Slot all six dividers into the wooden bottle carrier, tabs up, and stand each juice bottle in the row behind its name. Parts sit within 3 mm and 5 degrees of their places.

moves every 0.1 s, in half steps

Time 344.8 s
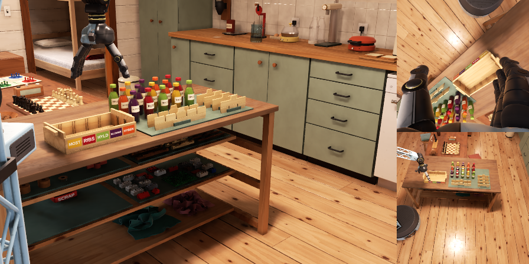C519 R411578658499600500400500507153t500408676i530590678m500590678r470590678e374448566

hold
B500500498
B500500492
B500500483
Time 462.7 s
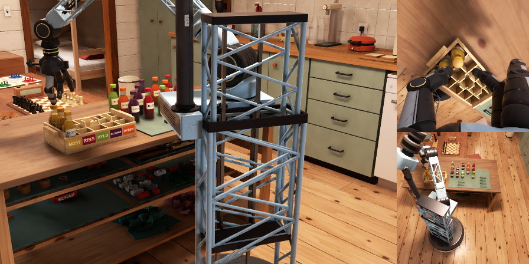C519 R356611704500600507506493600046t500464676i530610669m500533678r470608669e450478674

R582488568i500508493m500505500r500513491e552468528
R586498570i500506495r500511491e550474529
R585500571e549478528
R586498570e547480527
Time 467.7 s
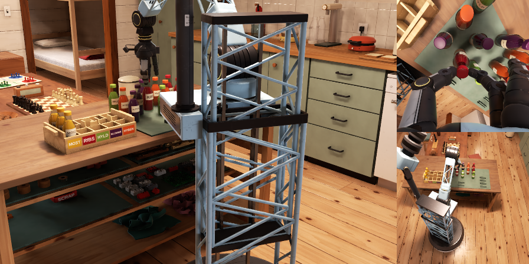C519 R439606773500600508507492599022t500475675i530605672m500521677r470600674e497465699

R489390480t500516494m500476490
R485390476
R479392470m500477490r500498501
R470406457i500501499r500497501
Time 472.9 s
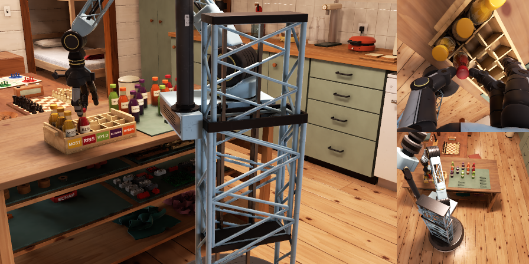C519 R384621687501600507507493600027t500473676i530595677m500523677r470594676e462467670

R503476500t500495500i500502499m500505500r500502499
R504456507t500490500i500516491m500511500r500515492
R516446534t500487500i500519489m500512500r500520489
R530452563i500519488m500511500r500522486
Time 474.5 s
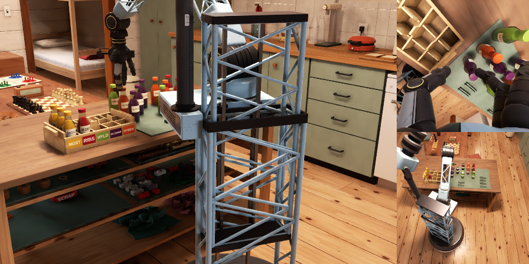C519 R414609751500600506507494600055t500460676i530623658m500538678r470624657e486466695

R550498604e524520543
R549500603e523522544
R550500602e524526546
R549500603e524528546
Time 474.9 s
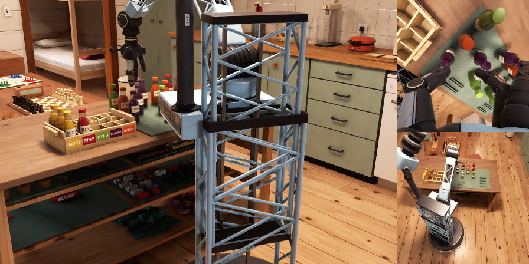C519 R425609775500600506507494600055t500460676i530623658m500538678r470624657e492471705

R549500603e523530547
R549500603e522532546
R549500603e522534546
R549498603e523538547
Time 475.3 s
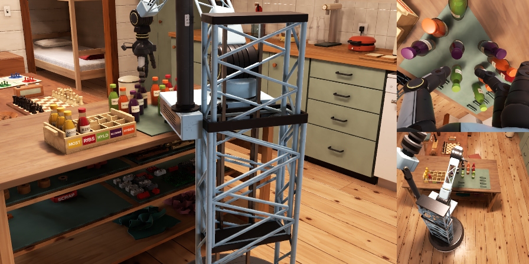C519 R434609794500600506507494600055t500460676i530623658m500538678r470624657e496478715

R547498601e522540549
R547500601501500499500e519546549
R549500603
R549500603
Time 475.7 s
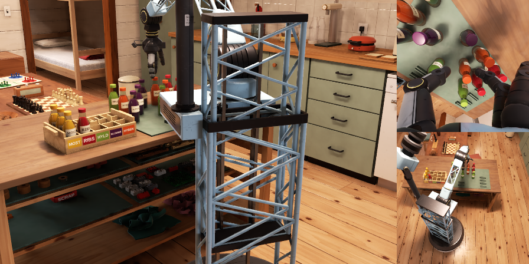C519 R445609818501600506506494600055t500460676i530623658m500538678r470624657e501488725

R549500603
R550500602
R549500600
R543500594
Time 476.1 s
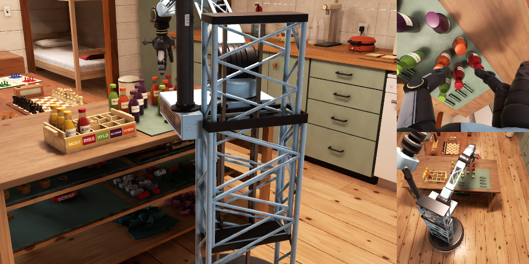C519 R455609839501600506506494600055t500460676i530623658m500538678r470624657e503501735

R535500577
R526500556
R514498529
hold
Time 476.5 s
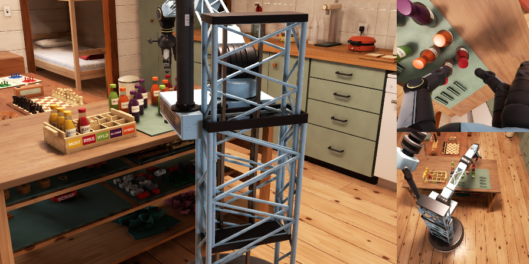C519 R459609849500600506507494600055t500460676i530623658m500538678r470624657e504512741

hold
hold
R499514501t500502500m500499500
R497530503t500505500m500496500
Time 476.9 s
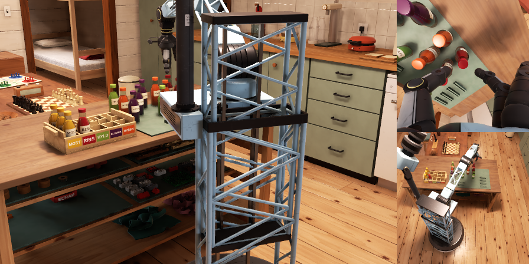C519 R459610849501600507507493600055t500460676i530623658m500538678r470624657e504512741

R496544504t500508500m500492500
R498544504t500511500m500489500
R501536501t500512500m500489500
R500526500t500512500m500489500
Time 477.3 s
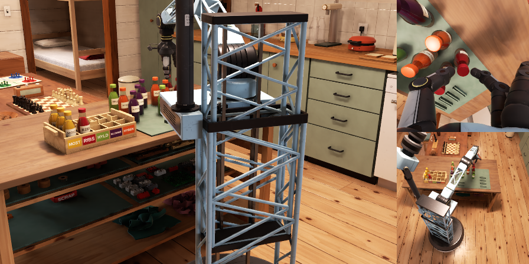C519 R459619849501600507507493600032t500471676i530623658m500526678r470624657e503516743

R500512500t500503499i500501499m500496499r500499501
Rt500509497i500498501m500486496r500495504
Rt500514494i500495504m500477491r500493506
Rt500519493i500492506m500472488r500492506
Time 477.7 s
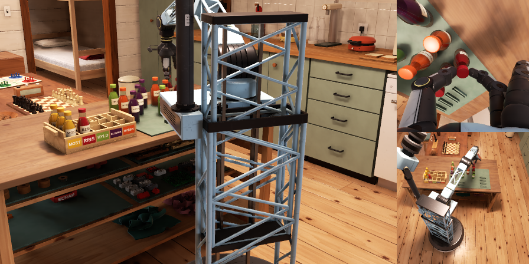C519 R459620849501600507507493600023t500475675i530617664m500521677r470620661e503517743

Rt500519493i500493505m500473488r500492506
Rt500520493i500495503m500472488r500492506
Ri500498501r500492505
Rt500519493r500492505
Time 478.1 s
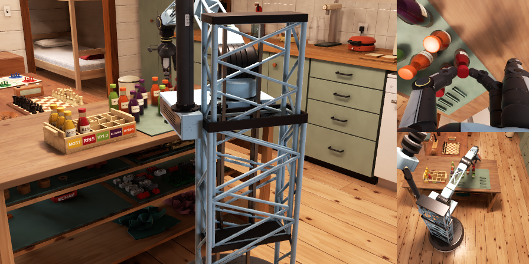C519 R459620849501600507507493600022t500476675i530604673m500522677r470610668e503517743

Rt500518493i500503498m500472488r500492505
Rm500473489r500492505
Rt500517494m500474489r500492504
Rr500491504
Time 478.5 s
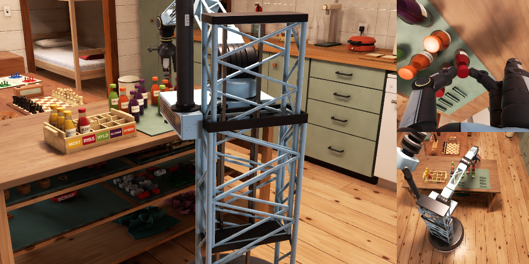C519 R459620849501600507507493600022t500476675i530604673m500522677r470600673e503517743

R500496500t500516494r500493504
R499482499
R499462499m500475490
R497428494
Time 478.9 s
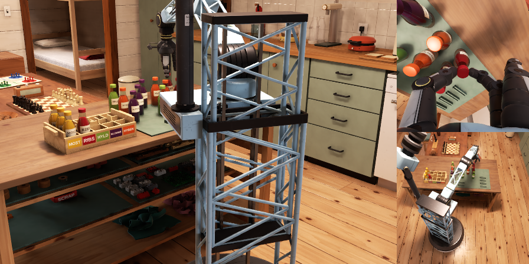C519 R458615849501600507507493600022t500476675i530604673m500522677r470595676e503515743

R495404489e509456480
R491388481
R488384476
R484384471500500500500
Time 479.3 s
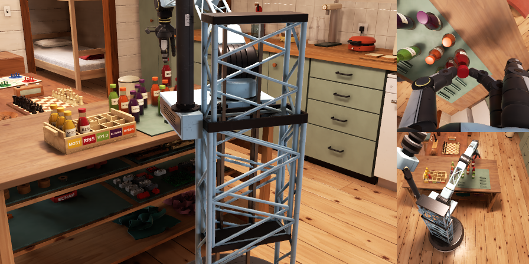C519 R456593845501600507507493600022t500476675i530604673m500522677r470595677e504505738

R481390463t500515494m500476490
R472410444
R458438424
R447468407
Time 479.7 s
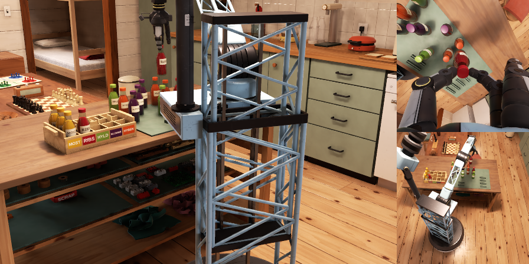C519 R449577833501600508507492599022t500476675i530605672m500522677r470595677e503491728

R443486400
R441496398
R441496398e493448449
R443498397
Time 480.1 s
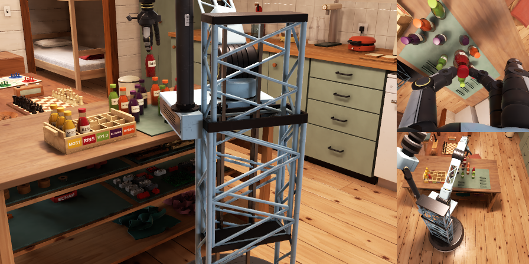C519 R437577812501600508507492599022t500476675i530605673m500522677r470595677e501478716

R443496397
R443498397
R440496397
R441498398
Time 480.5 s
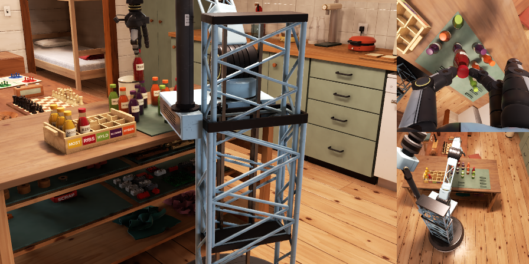C519 R425577791501600508507492599022t500476675i530605672m500522677r470595677e498469705

R443496397
R443498397
R443496397
R441500398
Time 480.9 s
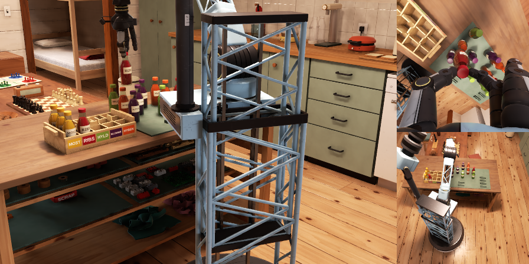C519 R414577770501600508507492599022t500476675i530605672m500522677r470595677e494463695

R441504398
R441508398
R443510397e482490470
R443512397499500501500
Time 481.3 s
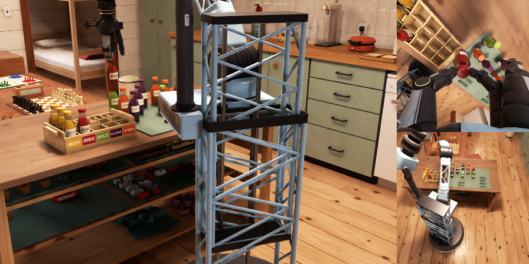C519 R402579748501600508507492599022t500476675i530605672m500522677r470595677e489460687

R443514400
R443514400
R441514398
R443512397
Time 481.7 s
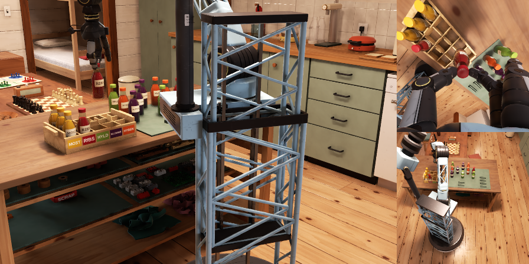C519 R390583728501600507507493599022t500476675i530605672m500522677r470595677e484459681

R443512397
R444514398
R444518401
R450530410
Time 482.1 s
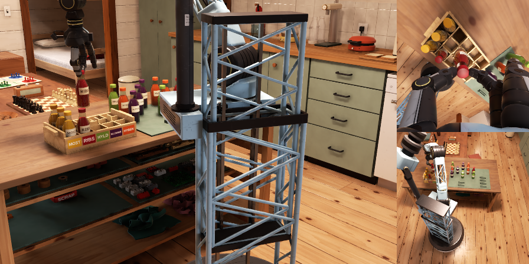C519 R378587707501600507507493599022t500476675i530605672m500522677r470595677e476460675

R456544423
R474554453
R491550481
R501530499
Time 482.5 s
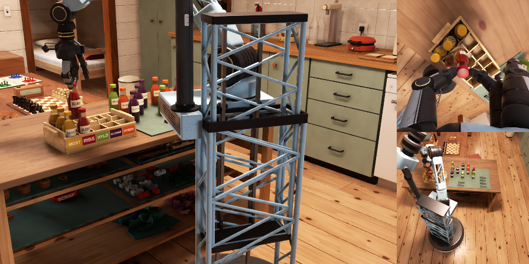C519 R374597698501600507507493600022t500476675i530605672m500522677r470595677e468464673

hold
hold
hold
hold
